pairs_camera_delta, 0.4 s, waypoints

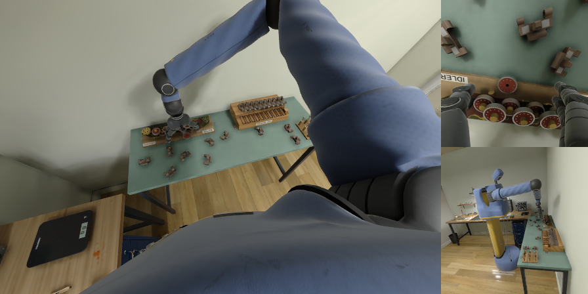R -215 -78 847, -8 38 92, -93 32 -21, 152, tips 0 -90 177, 15 90 178, -15 90 178. Base. Head -16 57. Camera 1526, 0 -54 -84

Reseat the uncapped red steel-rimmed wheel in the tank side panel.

position x=-7 y=+4 z=-1 rotation rx=+4.2 ry=-2.4 rz=+1.7 thumb thumb_x=+0 thumb_y=+0 thumb_z=+0 index index_x=+0 index_y=+0 index_z=-1 middle middle_x=+0 middle_y=+0 middle_z=+0 | base forward=+0 left=+0 turn_left=+0.0
